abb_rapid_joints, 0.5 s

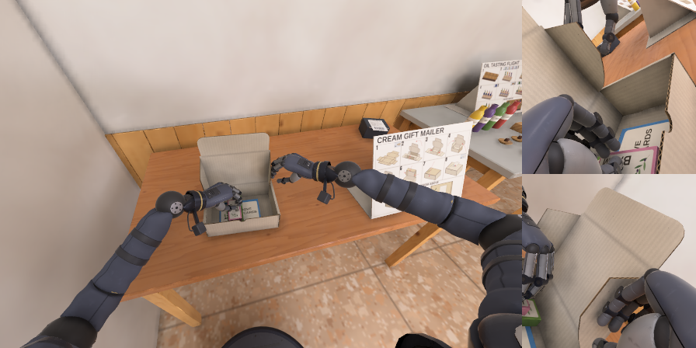R joints 53 58 -67 106 98 -15 -30, 567 -128 930, 36 46 -81, 50 64 58, 12, tips 15 33 124, 21 59 125, 4 61 125, -12 61 122, -27 63 109. L joints 25 25 -34 102 60 -52 -27, 533 25 845, 21 -34 -92, -46 79 -40, 6, tips 16 -40 122, 20 -61 126, 4 -61 126, -12 -61 122, -28 -63 109. Torso joints 665. Base. Head -8 44. Camera 128 -12 1380, 71 -10 -69, -14 -99 0
T_ROB_R: MoveAbsJ [52.8,58.1,-67.2,105.7,98.1,-15.3,-30.4], vmax, fine, tool0;
T_ROB_R: g_MoveTo 12.5;
T_ROB_R: Set_thumb [14.8,32.7,124.4];
T_ROB_R: Set_index [21.1,59.4,125.1];
T_ROB_R: Set_middle [4.3,61.0,125.1];
T_ROB_R: Set_ring [-12.4,61.2,121.6];
T_ROB_R: Set_little [-27.2,63.4,109.3];
T_ROB_L: MoveAbsJ [25.4,25.4,-33.8,102.4,60.1,-51.8,-26.5], vmax, fine, tool0;
T_ROB_L: g_MoveTo 5.7;
T_ROB_L: Set_thumb [16.3,-40.3,121.8];
T_ROB_L: Set_index [20.5,-61.3,125.9];
T_ROB_L: Set_middle [4.4,-60.8,125.8];
T_ROB_L: Set_ring [-12.2,-61.2,121.8];
T_ROB_L: Set_little [-27.7,-63.2,109.5];
Set_torso [664.6];
Set_base [0.0,0.0,0.0];
Set_head [-7.9,44.0];

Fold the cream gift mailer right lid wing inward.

T_ROB_R: MoveAbsJ [35.8,47.4,-49.1,111.5,39.4,-22.2,17.8], vmax, fine, tool0;
T_ROB_R: g_MoveTo 14.2;
T_ROB_R: Set_thumb [14.8,32.7,124.3];
T_ROB_R: Set_index [21.3,63.8,126.1];
T_ROB_R: Set_middle [4.4,61.2,125.2];
T_ROB_L: MoveAbsJ [24.6,25.3,-34.5,100.3,60.3,-51.3,-28.1], vmax, fine, tool0;
T_ROB_L: g_MoveTo 48.3;
T_ROB_L: Set_thumb [15.5,2.4,125.4];
T_ROB_L: Set_ring [-12.2,-61.3,121.8];
Set_torso [663.6];
